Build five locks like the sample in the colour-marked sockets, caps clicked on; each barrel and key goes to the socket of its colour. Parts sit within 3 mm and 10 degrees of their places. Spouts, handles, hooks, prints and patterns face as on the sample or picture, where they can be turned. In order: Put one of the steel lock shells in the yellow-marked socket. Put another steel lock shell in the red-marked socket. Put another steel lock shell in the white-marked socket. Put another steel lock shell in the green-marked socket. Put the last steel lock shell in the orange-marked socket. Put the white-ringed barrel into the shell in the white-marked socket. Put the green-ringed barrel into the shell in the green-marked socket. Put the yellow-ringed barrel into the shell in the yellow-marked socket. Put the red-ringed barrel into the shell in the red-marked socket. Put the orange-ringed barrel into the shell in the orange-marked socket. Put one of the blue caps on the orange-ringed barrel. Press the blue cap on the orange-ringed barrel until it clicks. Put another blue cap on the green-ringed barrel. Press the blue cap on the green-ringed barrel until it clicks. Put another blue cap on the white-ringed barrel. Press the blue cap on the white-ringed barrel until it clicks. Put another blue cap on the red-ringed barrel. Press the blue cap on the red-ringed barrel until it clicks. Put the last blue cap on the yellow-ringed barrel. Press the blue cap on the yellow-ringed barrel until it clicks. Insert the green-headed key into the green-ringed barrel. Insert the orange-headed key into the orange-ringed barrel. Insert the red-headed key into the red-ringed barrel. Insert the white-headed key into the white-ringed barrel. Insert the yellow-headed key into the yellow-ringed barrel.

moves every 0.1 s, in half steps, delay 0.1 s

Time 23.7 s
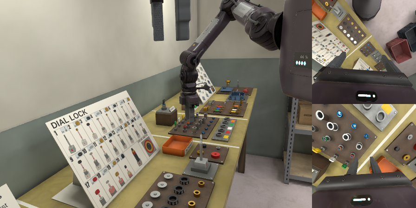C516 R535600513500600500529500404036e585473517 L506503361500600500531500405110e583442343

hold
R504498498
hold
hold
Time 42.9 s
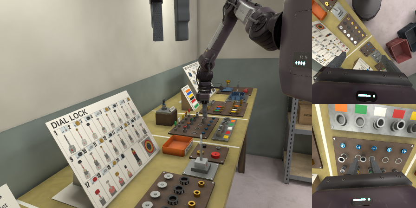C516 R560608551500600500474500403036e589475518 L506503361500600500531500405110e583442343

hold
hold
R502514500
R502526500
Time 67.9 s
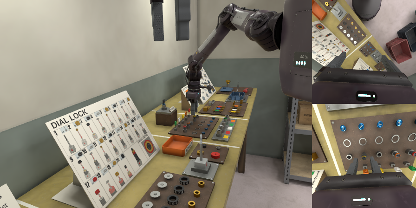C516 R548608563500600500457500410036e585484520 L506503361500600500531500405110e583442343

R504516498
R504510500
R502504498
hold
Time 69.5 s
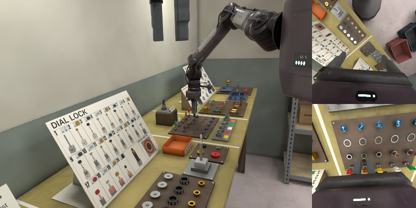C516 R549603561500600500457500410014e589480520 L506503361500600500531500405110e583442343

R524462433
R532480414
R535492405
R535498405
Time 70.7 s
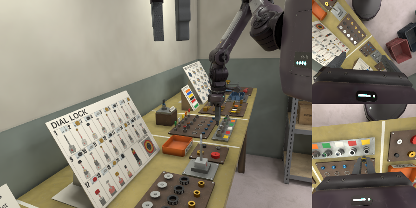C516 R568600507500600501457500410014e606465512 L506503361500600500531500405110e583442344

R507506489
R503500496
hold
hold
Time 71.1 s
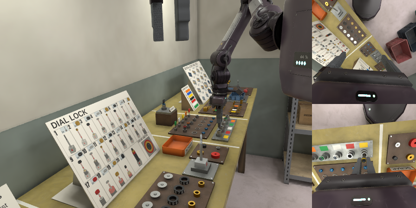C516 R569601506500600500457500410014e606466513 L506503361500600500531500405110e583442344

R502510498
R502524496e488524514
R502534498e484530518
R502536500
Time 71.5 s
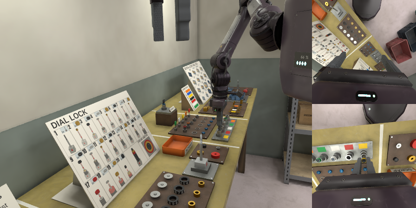C516 R568605506500600500457500410015e604469515 L506503361500600500531500405110e583442344

R506530499
R506532499500502498521
hold
hold
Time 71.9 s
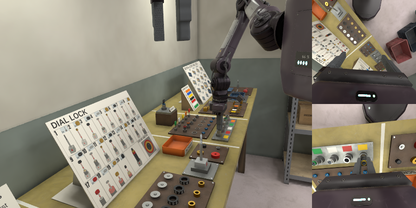C516 R569609506500600500457500410015e601472516 L506503361500600500531500405110e583442344

hold
hold
hold
hold
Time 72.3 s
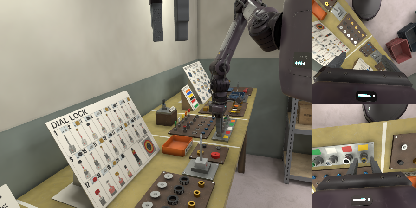C516 R569611506500600500457500410036e601473517 L506503361500600500531500405110e583442344

hold
hold
hold
hold
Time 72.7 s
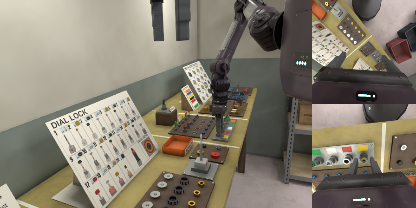C516 R569610506500600500457500410036e600473517 L506503361500600500531500405110e583442344

R496484502
R487472506
R460474519
R434484534
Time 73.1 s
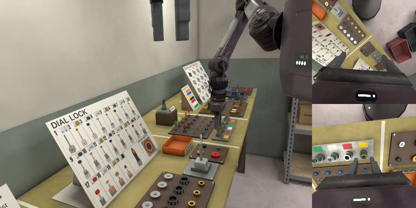C516 R564606508500600500457500410036e601471516 L507503361500600500531500405110e583442344

R418492542
R414494543
R414496543
R418496540
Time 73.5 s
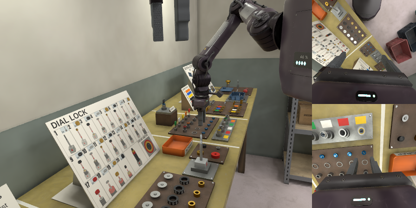C516 R545605518500600500457500410036e594478519 L506503361500600500531500405110e583442344

R428500535
R439506529
R460510519
R481512510
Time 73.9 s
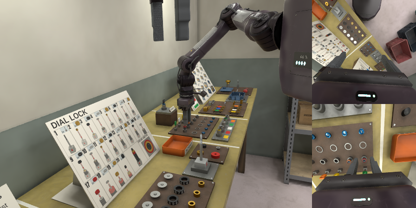C516 R531607524501600500457500410036e585485520 L506503361500600500531500405110e583442343

R495506505
hold
hold
R502498498
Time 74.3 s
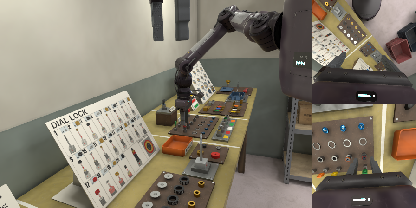C516 R530608525500600500457500410036e584486520 L506503361500600500531500405110e583442343

R502500498
R502510498
R502518500
R502516500
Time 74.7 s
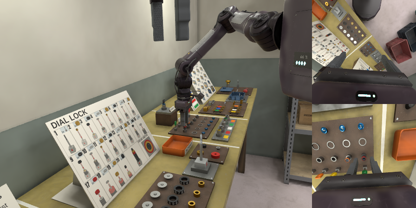C516 R530610524500600500457500410036e583487521 L506503361500600500531500405110e583442343

R504510500
hold
hold
R502498498500498502464
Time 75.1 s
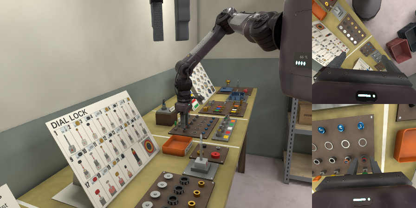C516 R530612525500600500457500410036e582487521 L506503361500600500531500405110e583442343

hold
hold
hold
hold
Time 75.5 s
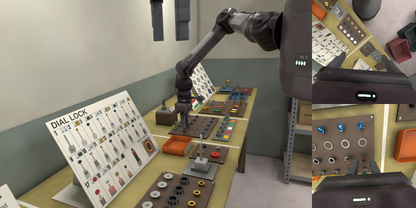C516 R530612524500600500457500410018e583487521 L506503361500600500531500405110e583442343

hold
hold
hold
R502494500
R502476500
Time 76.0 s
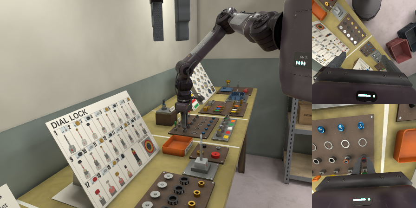C516 R530611525500600500457500410014e583487521 L506503361500600500531500405110e583442343

R506456497
R522444495
R539446493e544470495
R563462490
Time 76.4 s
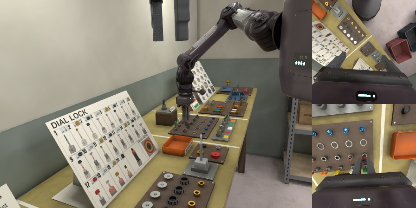C516 R534601524499600500457500410014e591481520 L506503361500600500531500405110e583442343

R587478487
R595490487
R597498484
R595500485
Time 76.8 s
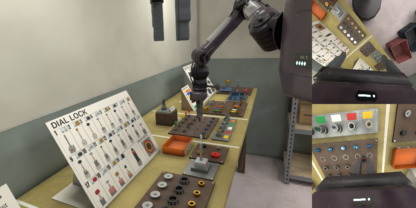C516 R554598522499600500457500410014e603471516 L506503361500600500531500405110e583442344

R593500485
R583502486
R569506490
R545510493
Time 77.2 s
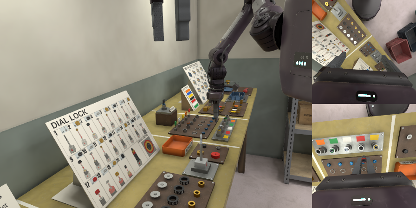C516 R572599519499600500457500410014e611465511 L506503361500600500531500405110e583442344

R526512495
R512506499
hold
hold
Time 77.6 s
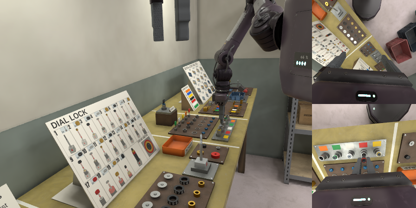C516 R575601519500600500457500410014e612465511 L506503361500600500531500405110e583442344

R504498498
hold
hold
R502512500
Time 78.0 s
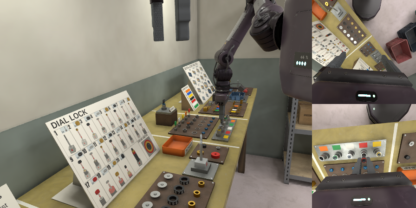C516 R575601519500600500457500410014e612465511 L506503361500600500531500405110e583442344

R502524500
R502532498
R502534498e486532518
R502528498502502500500
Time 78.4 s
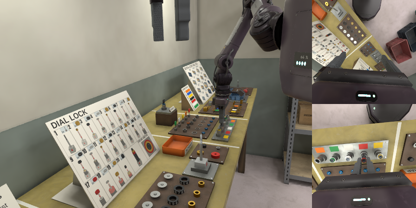C516 R575608519500600500457500410014e609470514 L506503361500600500531500405110e583442344

R502518500502502500522
R502508500500500500500
hold
hold
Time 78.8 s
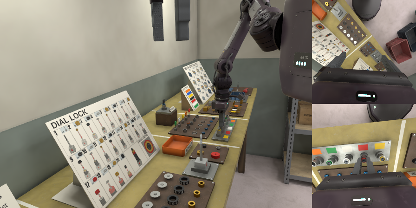C516 R575611519500600500457500410016e607473516 L506503361500600500531500405110e583442344

hold
hold
hold
hold
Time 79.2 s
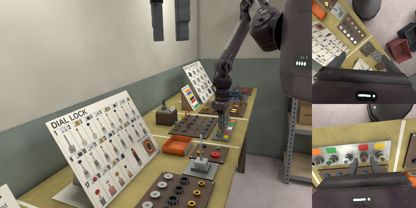C516 R575611519500600500457500410036e607473516 L506503361500600500531500405110e583442344

hold
R498484500
R487472506
R460474519
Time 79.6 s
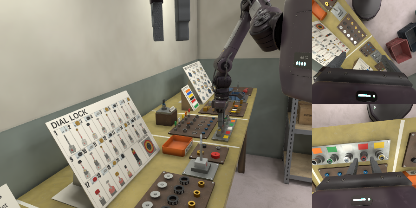C516 R573608519500600500457500410036e608471515 L506503361500600500531500405110e583442344

R433482532
R418490540
R414496543
R414496543
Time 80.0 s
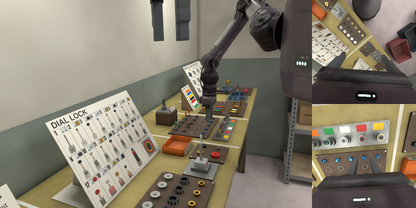C516 R556605528500600500457500410036e601475518 L506503361500600500531500405110e583443344

R416496542
R428500537
R441506529
R462510519
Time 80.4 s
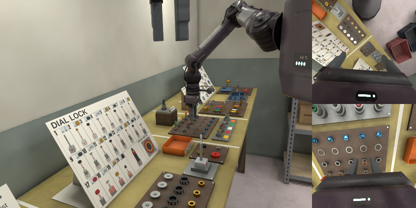C516 R539606536500600500457500410036e591483520 L506503361500600500531500405110e583442344

R479510511
R494506503
hold
hold
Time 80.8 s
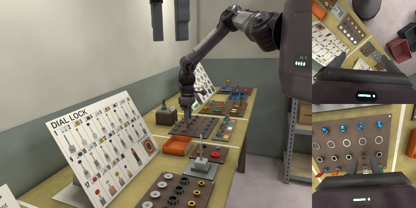C516 R536608537500600500457500410036e588485521 L506503361500600500531500405110e583442344

hold
R502508500
R502518500
R502516500
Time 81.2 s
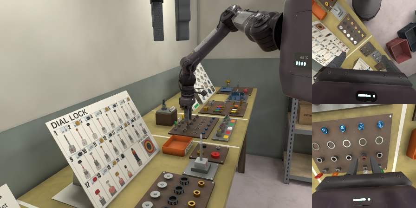C516 R536610537500600500457500410036e587486521 L506503361500600500531500405110e583442344

R502510500
hold
R502500498
R502498498500500500464
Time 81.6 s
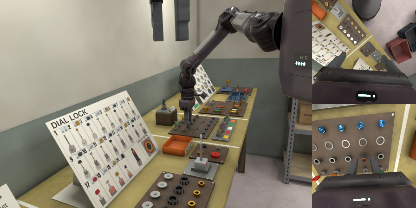C516 R536611537500600500457500410036e586487521 L506503361500600500531500405110e583442344

hold
hold
hold
hold
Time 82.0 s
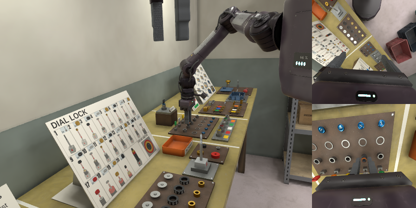C516 R536611537500600500457500410015e586487521 L506503361500600500531500405110e583442344

hold
R504494498
R504474498
R506454499
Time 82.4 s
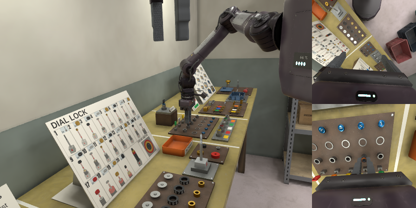C516 R536609537500600500457500410014e587486521 L506503361500600500531500405110e583442344

R523444505
R544444513
R569462520e549468490
R588482526
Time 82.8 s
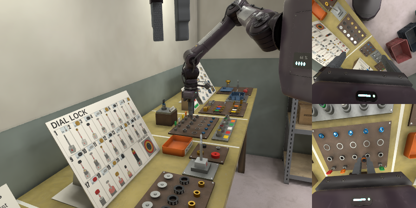C516 R545599540500600500457500410014e597478519 L506503361500600500531500405110e583442344

R596494531
R598496530
R598498528
R596498529
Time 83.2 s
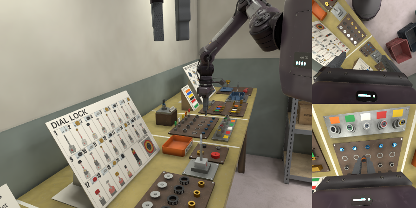C516 R566598547500600500457500410014e606472516 L506503361500600500531500405110e583442344

R596498531
R596500529
R586502526
R571506522
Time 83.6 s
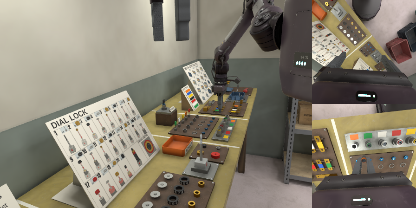C516 R586599554500600500457500410014e613469513 L506503361500600500531500405110e583442344

R548510514
R527510507
R512506503
hold
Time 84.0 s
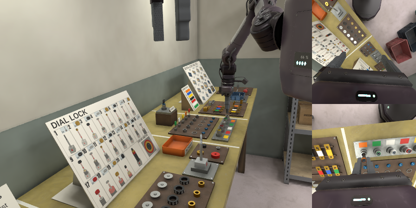C516 R593601557500600500457500410014e614471513 L506503361500600500531500405110e583442344

hold
hold
R504510498
R504524498
R500532498
